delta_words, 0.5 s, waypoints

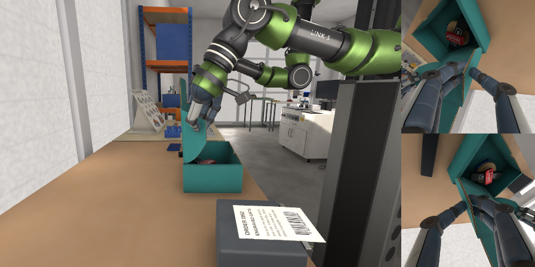R -17 82 724, -11 84 -53, 66 -33 -67, 0, tips 0 -9 145, 12 6 146, -12 9 147. L -2 81 452, -18 84 51, -57 33 -75, 0, tips 0 9 145, 12 -7 146, -12 -8 146. Base. Camera 271, 0 22 97, 100 -1 0

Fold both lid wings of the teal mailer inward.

R right 15 down 5 near 20 cw 23 tipleft 6t500508497i500496498m500493497 L right 15 down 5 away 25 ccw 22 tipleft 6t500492497i500507498m500504499 B501500500
